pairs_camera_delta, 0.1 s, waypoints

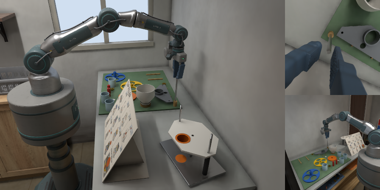R 201 -115 1257, 1 87 48, -37 -45 82, 22. Base. Camera 733, -1 -87 -49

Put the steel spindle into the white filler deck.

position x=+0 y=+27 z=+15 rotation rx=+0.3 ry=+0.3 rz=+0.0 | base forward=+0 left=+0 turn_left=+0.0
